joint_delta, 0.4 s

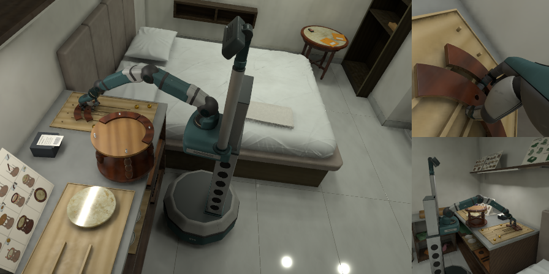R joints 4 65 60 18 -15, 809 -50 809, 2 -15 -99, 99 13 0, 20, tips 15 22 124, 17 71 125, 6 44 69. Torso joints 591. Base. Camera -72 1194 2048, 7 -70 -71, -97 -20 11

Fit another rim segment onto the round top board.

R500497501502500485t503529491i502471490m500500497 B500500500
